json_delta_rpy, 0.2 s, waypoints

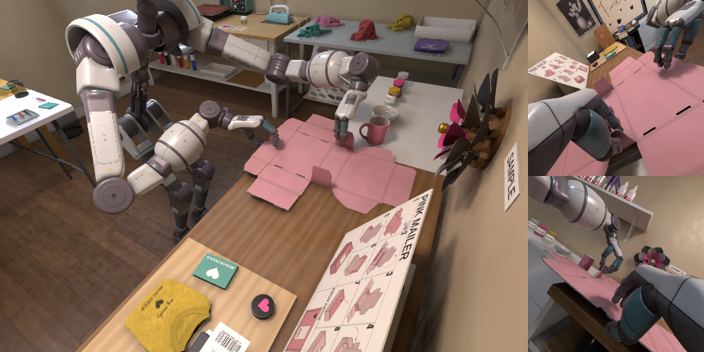R 599 3 39, 55 12 -82, 80 18 57, 40, tips 21 28 153, 30 88 154, 6 88 154. L 850 133 66, 1 1 -100, 0 100 1, 7, tips 21 -42 153, 31 -68 155, 6 -70 153. Base. Camera 1052 -806 698, -38 64 -67, 88 47 -6

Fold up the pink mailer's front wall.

{"right": {"position": {"x": -0.3, "y": 0.3, "z": 0.2}, "thumb": {"thumb_x": -0.1, "thumb_y": 1.1, "thumb_z": 0.0}, "index": {"index_x": 0.5, "index_y": -0.1, "index_z": 0.0}, "middle": {"middle_x": 0.0, "middle_y": -0.3, "middle_z": 0.0}}, "left": {"position": {"x": -29.0, "y": -2.0, "z": 1.0}, "rotation": {"roll": 0.0, "pitch": 0.0, "yaw": -1.0}, "grip": 0.25, "thumb": {"thumb_x": 0.0, "thumb_y": 12.0, "thumb_z": 0.0}, "index": {"index_x": -1.0, "index_y": -15.0, "index_z": 0.0}, "middle": {"middle_x": 0.0, "middle_y": -13.0, "middle_z": 1.0}}, "base": {"forward": 0.2, "left": 0.0, "turn_left": 0.0}}
